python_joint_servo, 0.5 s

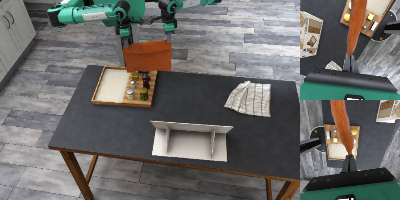R joints 106 11 -84 83 104 -101 -17, 576 38 406, 0 -1 -100, 100 2 0, 2. L joints 108 49 -87 101 105 -104 -34, 564 265 404, 1 1 -100, -100 -3 -1, 2. Torso joints 671. Base. Camera 1866 130 1363, -68 0 -74, 7 100 -6
right.servo_j([1.848, 0.188, -1.462, 1.441, 1.816, -1.763, -0.302])
right.gripper.move(0.002)
left.servo_j([1.893, 0.860, -1.518, 1.765, 1.827, -1.820, -0.598])
left.gripper.move(0.002)
torso.move(0.671)
base.move(0.000, 0.000, 0.000)

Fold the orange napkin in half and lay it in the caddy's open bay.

right.servo_j([1.828, 0.238, -1.445, 1.443, 1.786, -1.785, -0.667])
right.gripper.move(0.000)
left.servo_j([1.923, 0.849, -1.509, 1.932, 1.901, -1.788, -0.093])
left.gripper.move(0.003)
